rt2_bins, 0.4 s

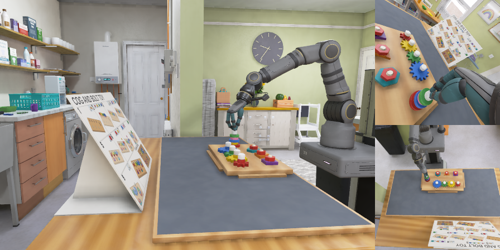R 537 44 110, 1 0 -100, 91 41 1, 0, tips 12 33 105, 18 43 106, 3 41 104. Base. Camera 827 1019 265, -10 -98 -14, -100 10 1

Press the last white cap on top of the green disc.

0 129 128 134 128 128 128 255 128 129 127 128 128 128 128 128 128 128 128 128
